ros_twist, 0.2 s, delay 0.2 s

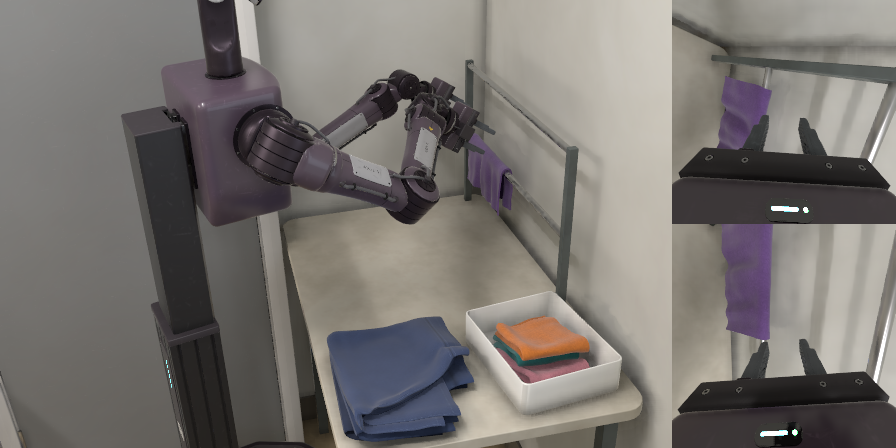R 711 64 316, 83 -1 -56, 56 0 83, 43. L 765 258 315, 83 0 -56, 56 0 83, 43. Base. Camera -344 -1450 1081, 34 81 -47, 91 -42 -7

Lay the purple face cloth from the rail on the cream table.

right_twist: {linear: {x: -0.002, y: -0.001, z: -0.090}, angular: {x: 0.00, y: 0.00, z: 0.00}}
right_gripper: {position: 0.043}
left_twist: {linear: {x: -0.003, y: 0.000, z: -0.090}, angular: {x: 0.00, y: 0.00, z: 0.00}}
left_gripper: {position: 0.043}
cmd_vel: {linear: {x: 0.000, y: 0.000}, angular: {z: 0.00}}
